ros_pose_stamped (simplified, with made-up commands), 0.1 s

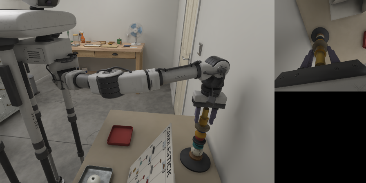R 886 -125 226, 0 -1 -100, -100 1 0, 46. Base. Camera 692 -688 617, -12 89 -44, 99 14 0
pose: {position: {x: 0.8857, y: -0.1253, z: 0.2263}, orientation: {x: 0.705, y: -0.709, z: 0.002, w: 0.003}}
gripper: {position: 0.0460}
base: {forward: 0.0000, left: 0.0000, turn_left: 0.000}

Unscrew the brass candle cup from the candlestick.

pose: {position: {x: 0.8857, y: -0.1252, z: 0.2270}, orientation: {x: 0.502, y: -0.865, z: 0.005, w: 0.002}}
base: {forward: 0.0000, left: -0.0001, turn_left: 0.000}
